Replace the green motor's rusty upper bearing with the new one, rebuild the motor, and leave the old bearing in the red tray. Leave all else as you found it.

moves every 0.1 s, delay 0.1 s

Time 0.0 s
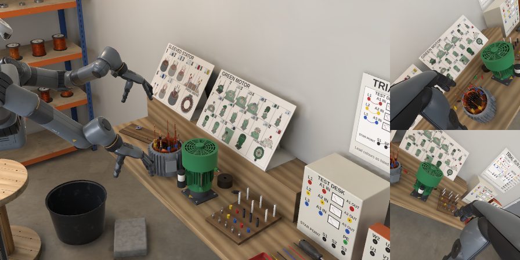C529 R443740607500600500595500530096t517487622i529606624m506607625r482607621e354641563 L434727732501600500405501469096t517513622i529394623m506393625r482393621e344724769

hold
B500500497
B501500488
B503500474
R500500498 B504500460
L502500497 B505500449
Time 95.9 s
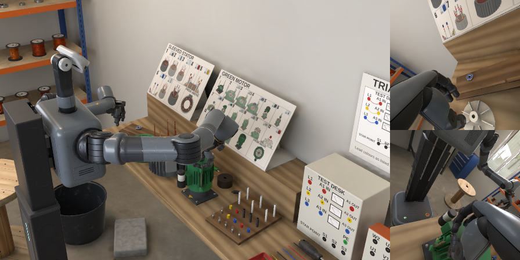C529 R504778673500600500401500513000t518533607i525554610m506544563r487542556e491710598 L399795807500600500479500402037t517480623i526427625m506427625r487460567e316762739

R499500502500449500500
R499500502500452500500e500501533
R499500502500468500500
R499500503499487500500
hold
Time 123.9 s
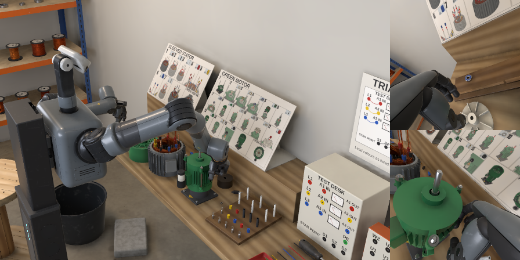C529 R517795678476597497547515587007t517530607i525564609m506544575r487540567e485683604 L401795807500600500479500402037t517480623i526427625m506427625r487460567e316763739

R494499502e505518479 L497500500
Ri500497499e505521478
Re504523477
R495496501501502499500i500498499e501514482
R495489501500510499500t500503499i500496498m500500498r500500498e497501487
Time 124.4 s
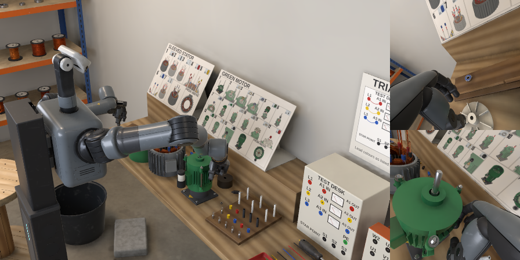C529 R517795678476597497548515587007t517530607i525563609m506544575r487540567e487694591 L401795807500600500479500402037t517480623i526427625m506427625r487460567e316762739

R495483501500515498500t501505498i500494497m500500497r500500497e495495487
R495482501500517497500t501506498
R496483501500518498500t500499501i500501501m500500502r500500502
R496483501500518498500
R497483500500518498500i500503502
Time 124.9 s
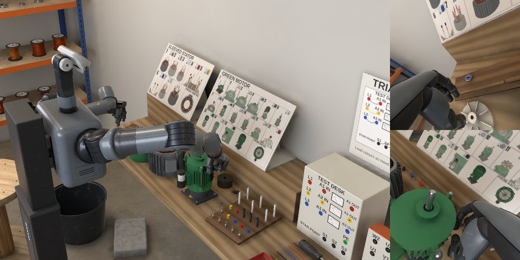C529 R516787679479598503572513568002t518534606i525561608m506544573r487540565e485692585 L400795807500600500479500402037t517480623i526427625m506427625r487460567e316763739

R498483500499518498500
R500484500499518498500
R500485499499518498500i500500499e498493501
R499485500499518498500e498491502
R497485501499518498500e499492505
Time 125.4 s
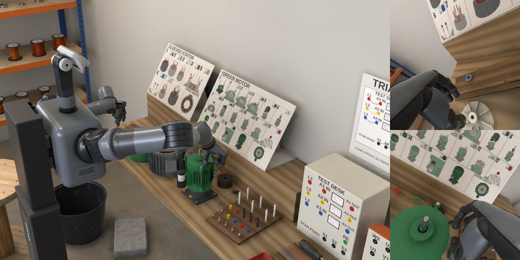C529 R516778679485598508591511540006t517531608i525563609m506544575r487541567e483690584 L400795807500600500479500402037t517480623i526427625m506427625r487460567e316763739

R496487502499518498500
R495489503499518498500
R494491503498518498500
R492493504498518498500
R490495506498518499500
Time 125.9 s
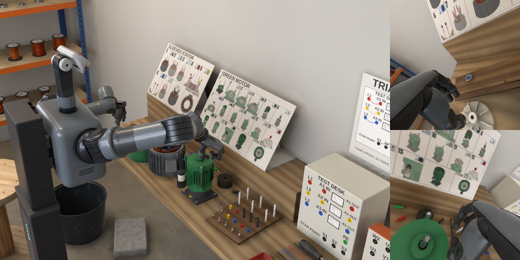C529 R514771680491599511599508507006t517531608i525562608m506544575r487541567e484687590 L400795807500600500479500402037t517480623i526427625m506427625r487460567e316763739

R488496507498518499500
R487497508498518499500e501492528
R487499508497518499500
R486499508497518499500
R486500509498518499500
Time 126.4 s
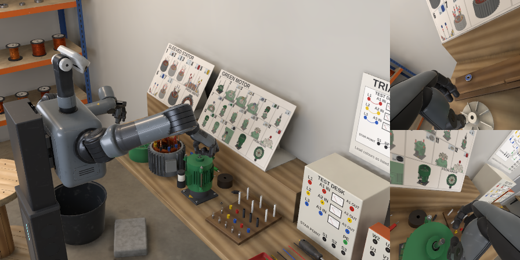C529 R507770684497600509596506473006t517531608i525562608m506544575r487541567e485685604 L400795807500600500479500402037t517480623i526427625m506427625r487460567e316763739

R486500509498518500500
R486500508498518500500
R486500509498518500500
R486500509498518500500e494497529
R486500509497518500500e492495530
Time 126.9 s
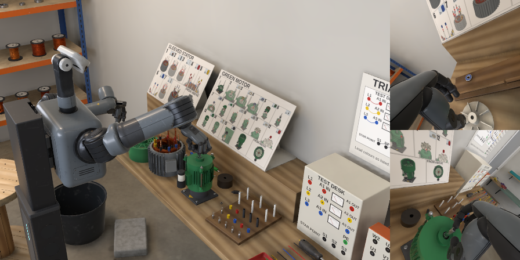C529 R500770688500600506582504442006t517531608i525563609m506544575r487541567e484685619 L400795807500600500479500402037t517480623i526427625m506427625r487460567e316763739

R485500510497518501500i500497500e492498528
R483500511498517501500
R481501512498517501500i499489497
R484500512498518500500i500493498e492503525
R485501509497518501500i500498499e480488530
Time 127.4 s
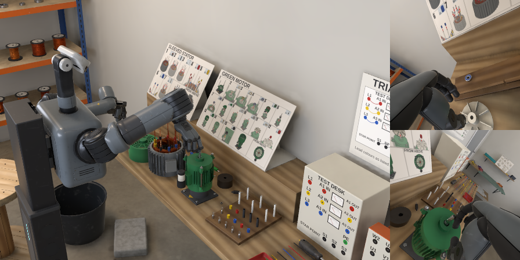C529 R493770692500600503560502420006t517531608i525562609m506544575r487541567e481685630 L400795807500600500479500402037t517480623i526427625m506427625r487460567e316763739

R490504505498515501500i500502500e473479530
R494510503499509500500e478486523
R497510502500504500500e487494515
R500506500
hold
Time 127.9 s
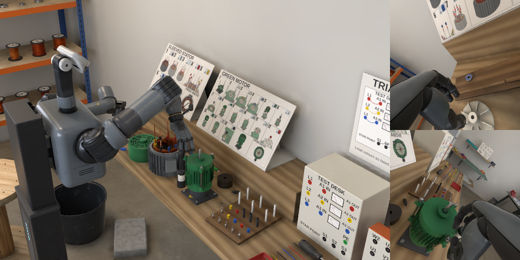C529 R488774696500600500541500409005t518531608i525562609m506544575r487541567e471679644 L400795807500600500479500402037t517480623i526427625m506427625r487460567e316763739

hold
hold
R499504500
R499508500e498502505
R500508500e497501506
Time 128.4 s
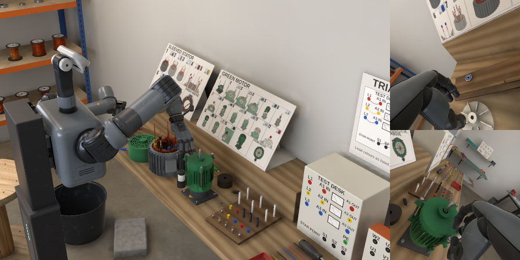C529 R488774696500600500541500409005t518531608i525562609m506544575r487541567e471680643 L400795807500600500479500402037t517480623i526427625m506427625r487460567e316763739

R500506500e498501504
R500507500e498502504
R500506499
R500503500
hold
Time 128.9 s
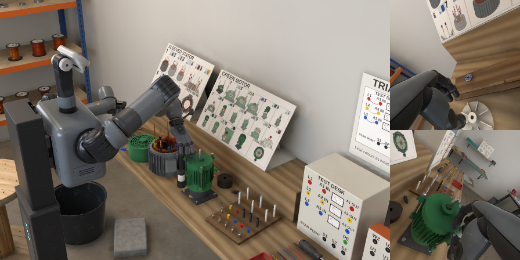C529 R488779696500600500541500409005t518531608i525562609m506544575r487541567e470681646 L400795807500600500479500402037t517480623i526427625m506427625r487460567e316763739

hold
hold
Rt500505500i500496500
hold
Ri500496500
Rt500498500i500495500
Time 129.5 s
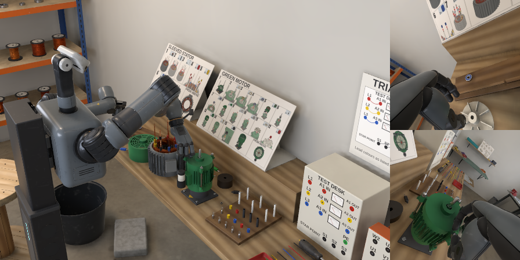C529 R488779696500600500541500409000t517534608i525558609m506544575r487541567e470681646 L400795807500600500479500402037t517480623i526427625m506427625r487460567e316763739

hold
Ri500495500
Rt500499500i500495500
Rt500504499i500498499r500500499
Rt501512495i499492494m500500498r500500497
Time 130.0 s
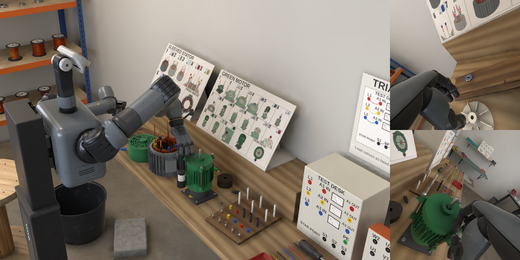C529 R488779696500600500541500409000t517532608i524553609m506544575r487541567e470681646 L400795807500600500479500402037t517480623i526427625m506427625r487460567e316763739

Rt503520489i499485487m500500497
Rt503520490i499483487r500500497
Rt503516492i499485490m500500497r500500497
R500501499500496500500t502512495i499488493m500500497r500500497
R500501499500488500500i499488492m500500497r500500497
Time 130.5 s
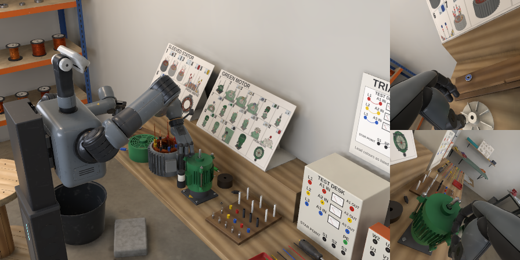C529 R488779696500600500543500410000t517534608i525554609m506544571r487541562e470680646 L400795807500600500479500402037t517480623i526427625m506427625r487460567e316763739

R500501499500483500500t502514493i499487491m500500497r500500497
R501501499500481500500t503516492i499485489m500500497
R501501499500481500500t503518490i499483487m500500497r500501497
R501501499500481500500t504521488i499481485m500500497
R501502499500481500500t504523486i498479483m500500497e498491494
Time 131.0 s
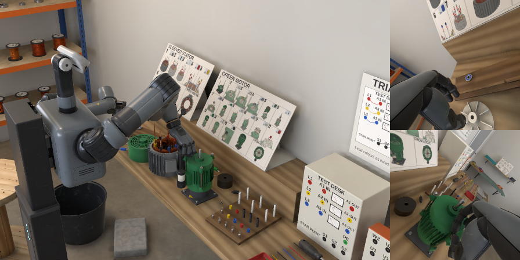C529 R488779696500600500568500426000t517534608i525554609m506544566r487541558e470677643 L400795807500600500479500402037t517480623i526427625m506427625r487460567e316763739

R501502499500481500500t505525485i498478481r500501499
R501502499499481500500m500501498
R501502499499481501500r500501499
R501502499500485501500
hold
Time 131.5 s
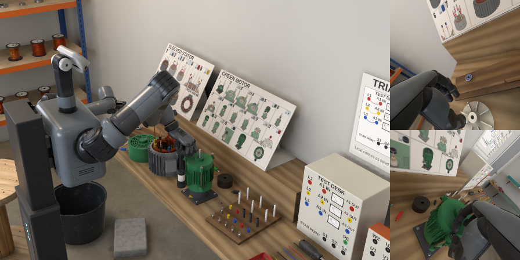C529 R488778696500600500589500455000t517534608i525554609m506545563r486543556e470673638 L400795807500600500479500402037t517480623i526427625m506427625r487460567e316763739

hold
hold
R501502499500499500500t505523486i499479483
R501502499500495500500t504521488i498481485
R502502500500477500500t504520489i499482486
R503502500500457500500i499482487
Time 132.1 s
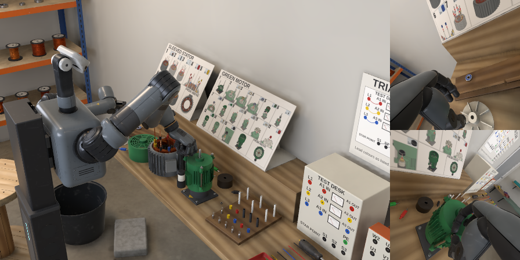C529 R488778696500600500593500463000t517534608i525554609m506545563r486543556e471672635 L400795807500600500479500402037t517480623i526427625m506427625r487460567e316763739

R503502500500446500500t504519490i499483487e520502455
R502503501500443501500t504518490e532521440
R502502501500444501500e532532435
R502502501501445501500
R502502501501445500500t504518491i499484488
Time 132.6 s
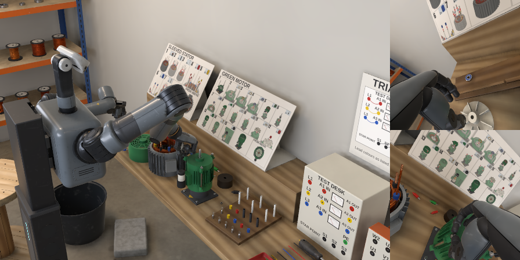C529 R489779697499600500583501557000t517534608i525554609m506545563r486543556e483679607 L400795807500600500479500402037t517480623i526427625m506427625r487460567e316763739

R502502501500444500500e498497478
R501503501500444500500
R502502502501445500500t504517491
R502501502501455500500e491486527
R502501501500466500500
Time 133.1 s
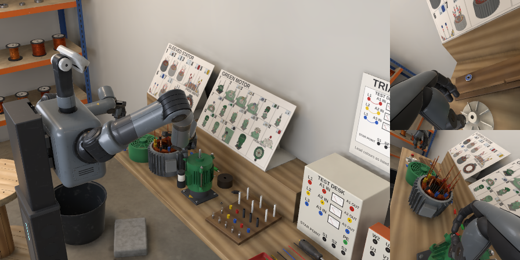C529 R488778698500600501497499600000t517533608i524553609m506545563r486543556e479673609 L400795807500600500479500402037t517480623i526427625m506427625r487460567e316763739

R502502500499470500500e505509511
R501502501500469500500e509516509
R501501501501459500500e514527510
R500501501500449501500e517537514
R500501501500445501500e517544519
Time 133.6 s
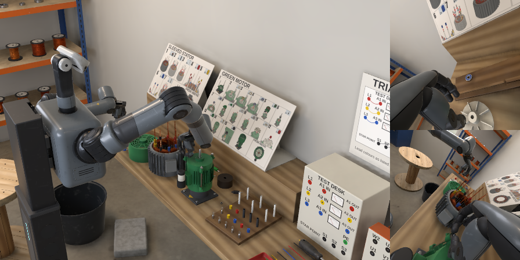C529 R488778698500600501443500582000t517533608i524553609m506545563r486543556e482679613 L400795807500600500479500402037t517480623i526427625m506427625r487460567e316763739

R500501501500445500500e510539527
R501501500500445500500
R501501500500445500500
R501501500500445500500
R501501500500450500500
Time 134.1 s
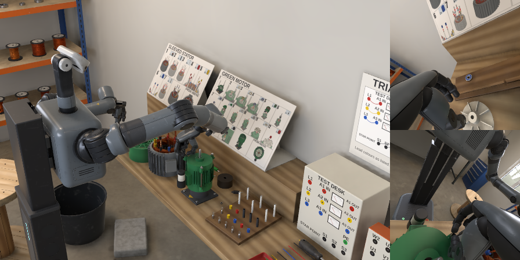C529 R487778697500600500401500485000t517534608i525554609m506545563r486543556e484697633 L400795807500600500479500402037t517480623i526427625m506427625r487460567e316763739

R501501501500469500500
R501501502500489500500
hold
hold
Rt502513494i499489493
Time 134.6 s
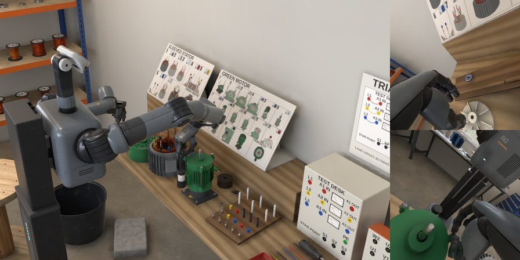C529 R487778696500600500414499450000t517534608i525554609m506545563r486543556e482698638 L400795807500600500479500402037t517480623i526427625m506427625r487460567e316763739

R501501501500501500500t501504498i500496498
R501501501501502500500t500499500i500501500
R501501501501502500500t500498500
R500501501500502500500t500497500i500502500
R500501501500505500500t500496500i500503500
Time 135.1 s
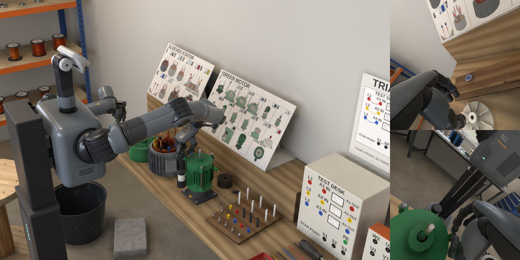C529 R487778697500600500412500452001t517533608i525555609m506545563r486543556e482698638 L400795807500600500479500402037t517480623i526427625m506427625r487460567e316763739

R500501501500522499500t500496500i500505500
R501500501500540499500t500498500e510493473
R502499500500549500500t500501500i500504500m500499504r500499503
R502499500500551501500m500500506r500498506
R501499500500551500500m500500506r500497507e506485458
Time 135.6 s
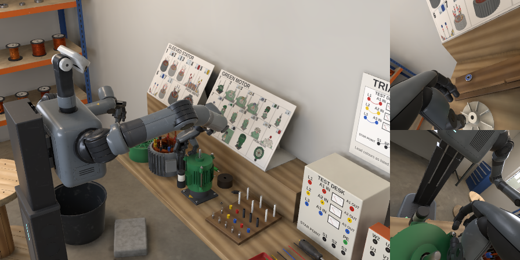C529 R488779697500600500402500518006t517531608i525561610m506544566r487542559e486695624 L400795807500600500479500402037t517480623i526427625m506427625r487460567e316763739

R501500501500551500500m500500506r500499506
R501499501501552500500m500500505r500500504
R502499500501551500500m500499505r500500503
R502499499500551500500r500500502
R501500499500552500500
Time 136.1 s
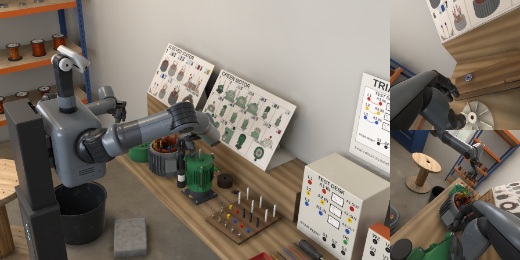C529 R489779697500600499457501590005t517531608i525561610m506544574r487540566e485685605 L400795807500600500479500402037t517480623i526427625m506427625r487460567e316763739

R501500499500551499500
R501499500501548499500
R501498501501535499500e485474512
R501500498500520499500
R501503496498514499500t501502499e496495503
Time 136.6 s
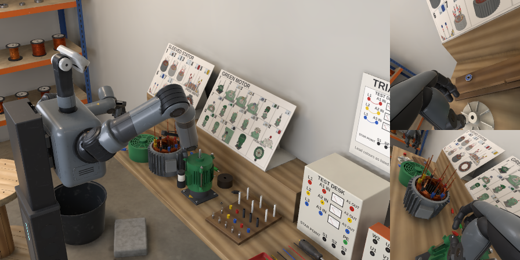C529 R489778698499600501527500596005t517531608i525561610m506544575r487540567e478672608 L400795807500600500479500402037t517480623i526427625m506427625r487460567e316762739

R501502498499512499500
R500500499500512499500
R499499500500512499500e501500501
R499499500500512500500
R500500500500514500500e503504500
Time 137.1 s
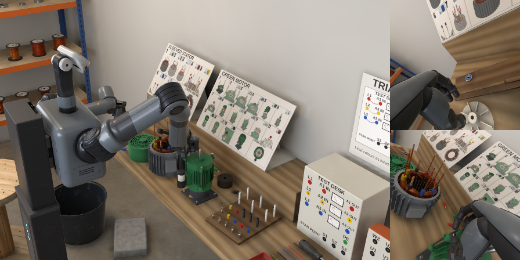C529 R489779697500600500549500587005t518531608i525561610m506544575r487540567e478671608 L400795807500600500479500402037t517480623i526427625m506427625r487460567e316762739

R501500500500527500500e507512501
R500501499500541500500e513522504
R499501499500548499500t500501500e514526514
R499501499499551499500
R498500499499551500500
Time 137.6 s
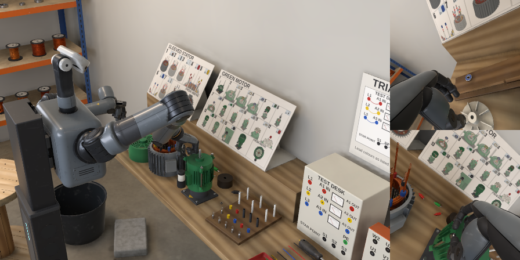C529 R489779696500600500595500532005t517531608i525561610m506544575r487540567e482680614 L400795807500600500479500402037t517480623i526427625m506427625r487460567e316763739

R498500499499550499500
R498500500499551499500e492506542
R498500500500549499500
R499500500500532499500
R500500500499512500500
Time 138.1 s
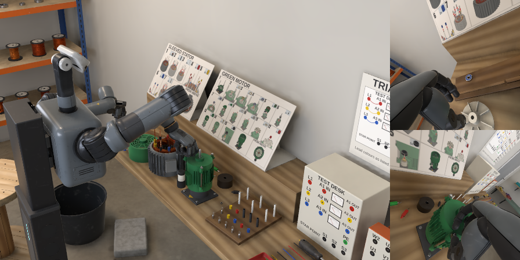C529 R488779696500600500588500452004t517532608i525561610m506544575r487540567e480684632 L400795807500600500479500402037t517480623i526427625m506427625r487460567e316762739

hold
R500499500500500500500
Rt500501500i500497499
Rt500504500i499494499
R501500500500499500500t500504500
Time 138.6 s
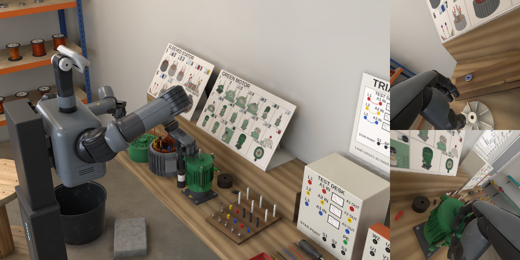C529 R488779696500600500587500451003t517532608i525560609m506544575r487540567e480684632 L400795807500600500479500402037t517480623i526427625m506427625r487460567e316762739

R501500500500498500500t500499500i500495500
R501500499500498500500i499495500
R501501499500498500500i499495500
R500501500t500502499i500499499
R499501500500499500500t501506498i500499498m500500498r500500498
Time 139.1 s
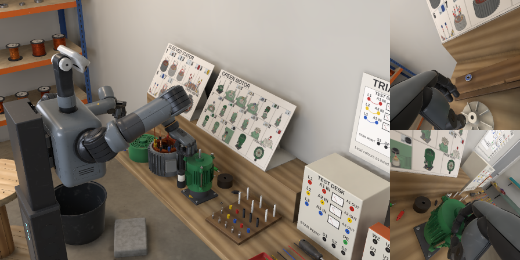C529 R489779696500600500588500453000t517531608i524553609m506544575r487540567e480684632 L400795807500600500479500402037t517480623i526427625m506427625r487460567e316762739

R499501500500496500500m500500497r500500497
R501501500500480500500t501506498i500497498
R502501501501461500500i500496498m500500497r500500498e504490474
R502500501501452501500t501505499
R502500501500449501500i499495498m500500498r500501498
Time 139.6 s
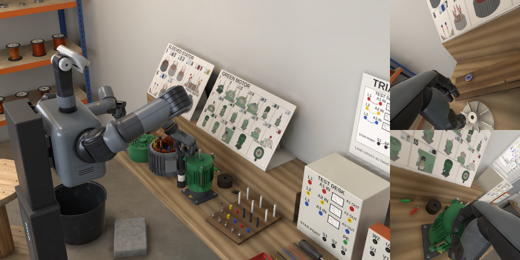C529 R489779696500600500600500490000t517534607i525554609m506544571r487540563e481682627 L400795807500600500479500402037t517480623i526427625m506427625r487460567e316762739

R502501501500449500500e507498457
R502501501501449500500t501506498i499494497m500500498r500501498
R501501501501448501500
R501501501500449501500
R501501501500449500500t502508497i500493496m500500499r500500499
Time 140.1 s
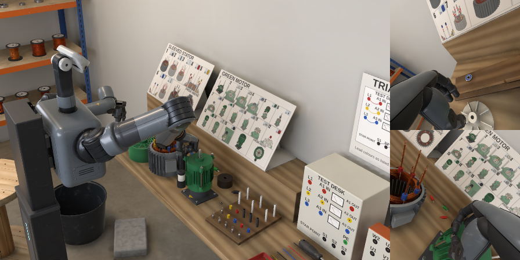C529 R489779697500600500566501575000t517533608i525554609m506544569r487542561e484681605 L400795807500600500479500402037t517480623i526427625m506427625r487460567e316762739

R501502501501451500500e491483501
R501502500501460501500t502509496i500492495m500501498r500500498
R502501500500472500500
R502501502501478500500t502510496i499491494m500501498
R502500502501479500500e499498513
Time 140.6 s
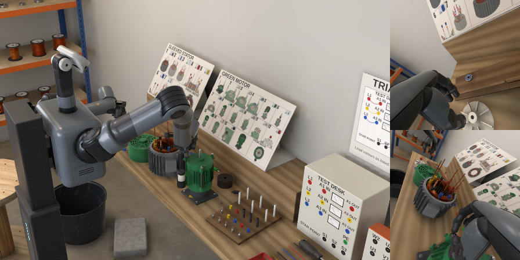C529 R488778698500600500497500600000t517533608i525554609m506545566r487542559e478672608 L400795807500600500479500402037t517480623i526427625m506427625r487460567e316763739

R502501501500479500500t502511495i499490493m500500498r500501498e503506508
R501502501499469500500e506511512
R500501501500457500500e511520514
R500501501500450501500e517533513
R500501501500448501500e518541515
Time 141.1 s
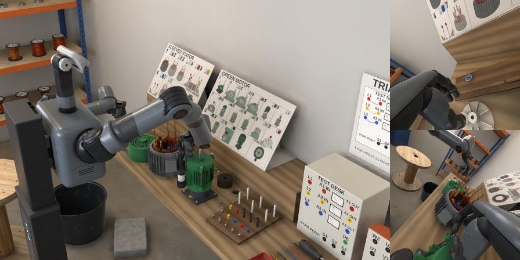C529 R488778698500600501444500583000t517533608i524553609m506545564r486542557e481677612 L400795807500600500479500402037t517480623i526427625m506427625r487460567e316762739

R500501501500449500500e514541519
R500501500500449500500
R500501500500450500500
R500501500500449500500
R500501500500450500500
